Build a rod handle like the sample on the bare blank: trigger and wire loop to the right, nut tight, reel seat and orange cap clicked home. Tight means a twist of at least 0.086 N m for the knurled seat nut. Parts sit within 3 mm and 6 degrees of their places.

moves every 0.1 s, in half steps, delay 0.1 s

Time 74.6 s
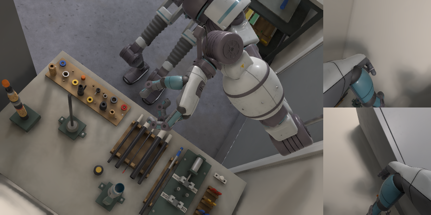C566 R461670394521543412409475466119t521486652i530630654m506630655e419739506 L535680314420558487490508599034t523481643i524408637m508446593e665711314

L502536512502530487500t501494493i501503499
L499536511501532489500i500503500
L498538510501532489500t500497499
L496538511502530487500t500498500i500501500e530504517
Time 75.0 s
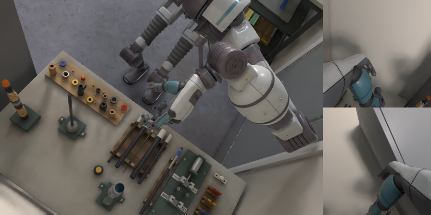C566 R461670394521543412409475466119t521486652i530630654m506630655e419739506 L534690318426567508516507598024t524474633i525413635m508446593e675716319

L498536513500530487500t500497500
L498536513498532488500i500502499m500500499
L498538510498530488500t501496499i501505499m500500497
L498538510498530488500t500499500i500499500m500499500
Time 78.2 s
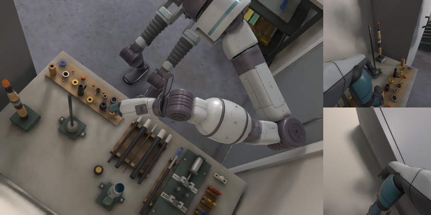C566 R461670394521543412409475466119t521486652i530630654m506630655e419739506 L529763346479589540591503542021t524470633i525413635m508446593e677735322

L500554500
L499554498
L500554500
L500554500e507510505
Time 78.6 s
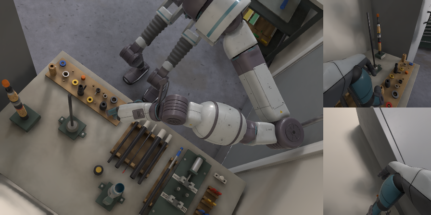C566 R461670394521543412409475466119t521486652i530630654m506630655e419739506 L529775346479589540591502542021t524470633i525413635m508446593e679739323

L500550500e505506503
L500544500
L499532498
L500516497
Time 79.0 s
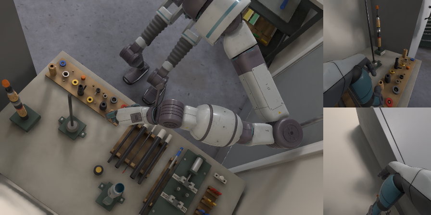C566 R461670394521543412409475466119t521486652i530630654m506630655e419739506 L529784346479589540591502542021t524470633i525413635m508446593e679740324

L500504500
hold
L500500500
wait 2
L490506506
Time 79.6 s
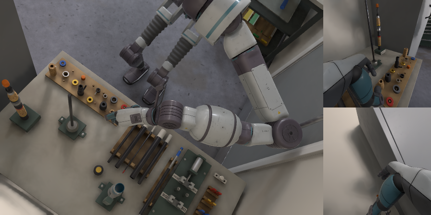C566 R461670394521543412409475466119t521486652i530630654m506630655e419739506 L529785346479589540591503542021t524470633i525413635m508446593e679741324

L473514518
L457522526
L449526530
L448528531
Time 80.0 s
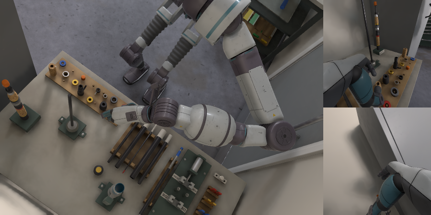C566 R461670394521543412409475466119t521486652i530630654m506630655e419739506 L522789350479589540591502542021t524470633i525413635m508446593e670748321

L449526533
L459530526e453534490
L476534515
L490534506
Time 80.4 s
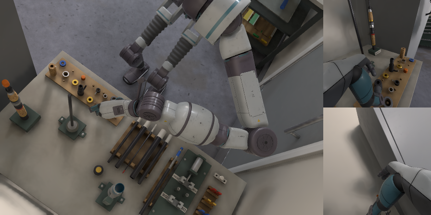C566 R461670394521543412409475466119t521486652i530630654m506630655e419739506 L513795356480589540591502541021t524470633i525413635m508446593e660756318

L498532501
L500522500
L500510500
L500502500
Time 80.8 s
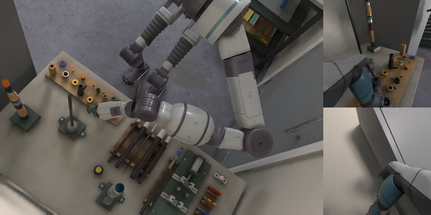C566 R461670394521543412409475466119t521486652i530630654m506630655e419739506 L512801357479589540591502542021t524470633i525413635m508446593e660758319

hold
hold
L503500500t500496500i500504500
Lt500495500i500505500
L503500500i500505500
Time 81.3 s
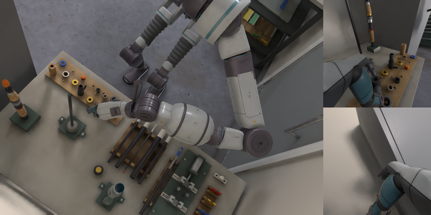C566 R461670394521543412409475466119t521486652i530630654m506630655e419739506 L512801357479589540591502542018t524469633i525415635m508446593e660758319

Li501505500
Lt500499500i501505500
Lt500498500i501505500
Lt500500499i500501499
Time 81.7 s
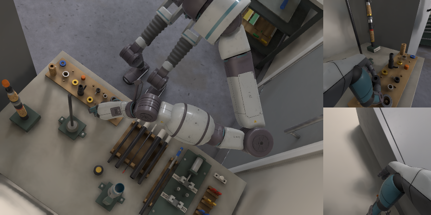C566 R461670394521543412409475466119t521486652i530630654m506630655e419739506 L512801357479589540591502542013t524466634i526420635m508446593e660758320

Lt501496497i501504497m500500497
Lt501492496i501508496m500501496
Lm500500496
Lt501491497i501510497m500500496
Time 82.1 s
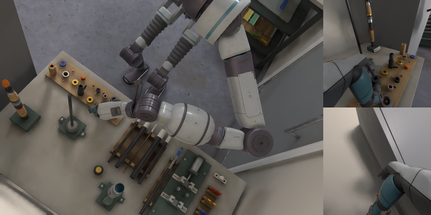C566 R461670394521543412409475466119t521486652i530630654m506630655e419739506 L512801357479589540591502542011t524465632i526421634m508446590e660758320

Lm500500496
Lt501490497m500500496
R500496500e500496503 L500496500m500500496
R501488502e502478514 L500486500e504504507
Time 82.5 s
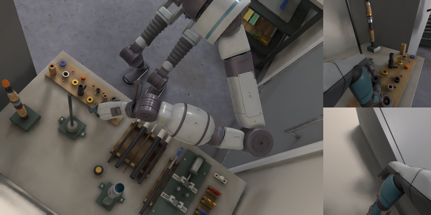C566 R461670394521543412409475466119t521486652i530630654m506630655e419739506 L512801357479589540591502542011t524465633i526422635m508446585e660758320

R501476502e502464524 L500474500m501500496e504504515
R503464503e504454523 L500464500e503496516
R503456503e504448520 L500456500498500501500e502484514
R501450502e503442516 L500450500m500499498e500478513
